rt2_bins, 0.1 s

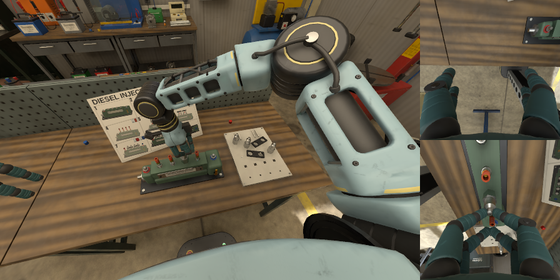R 422 3 181, -3 -24 -97, 99 -13 0, 6, tips 18 -11 131, 19 11 130, -19 5 129, -19 -5 129. L 315 398 306, 0 0 -100, 0 -100 0, 112, tips 19 66 131, 19 -66 131, -19 -66 131, -19 66 131. Base. Head -13 52. Camera 126 -15 597, 61 -14 -78, -22 -98 0

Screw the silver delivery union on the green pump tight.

0 126 130 128 128 129 84 255 128 128 128 128 129 129 128 129 129 128 128 128 128 128 128 128 128 128 0 128 128 128 128 128 128 128 128 128 128 128 128 128 128 128 128 128
